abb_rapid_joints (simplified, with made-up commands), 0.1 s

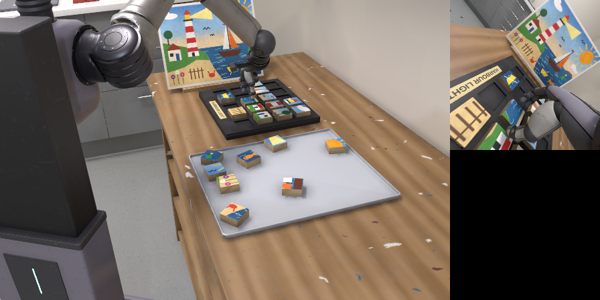R joints 120 3 -38 94 -85 55 55, 515 -312 62, 0 -1 -100, 86 50 -1, 47, tips 12 9 105, 20 68 105, 6 68 105, -9 36 47. Torso joints 749. Base. Camera -721 -599 610, 83 25 -51, 26 -96 -5
MoveAbsJ [120.3,2.6,-37.6,94.5,-84.8,55.0,54.6], v10, fine, tool0;
g_MoveTo 47.2;
Set_thumb [12.4,8.5,104.5];
Set_index [20.4,68.2,105.2];
Set_middle [5.7,68.4,105.2];
Set_ring [-9.1,35.8,47.4];
Set_torso [748.6];
Set_base [0.0,0.0,0.0];

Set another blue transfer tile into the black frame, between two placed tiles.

MoveAbsJ [127.1,-1.8,-41.9,108.3,-86.1,53.5,54.9], v600, fine, tool0;
g_MoveTo 47.0;
Set_thumb [12.4,9.7,104.5];
Set_middle [5.7,68.7,105.2];
Set_ring [-9.1,35.1,51.0];
